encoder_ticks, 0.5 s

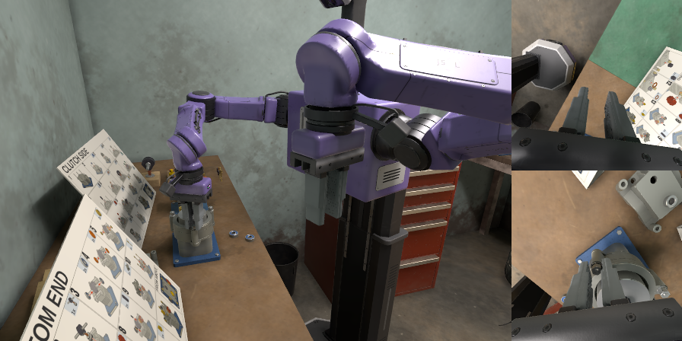R joints 96 31 80 99 -55 -99 -129, 487 -74 124, 0 0 -100, 73 -69 0, 17. L joints 153 69 49 112 -21 -125 -4, 421 329 317, 0 0 -100, 100 7 0, 26. Torso joints 785. Base. Camera 718 639 534, -48 -81 -34, -86 51 -1
3145,2397,2956,3173,1421,920,582,17,3788,2827,2601,3321,1809,630,1998,26,785,0,0,2048

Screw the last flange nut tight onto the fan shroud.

3145,2398,2955,3175,1420,920,581,0,3788,2828,2601,3321,1809,630,1998,26,785,0,0,2048
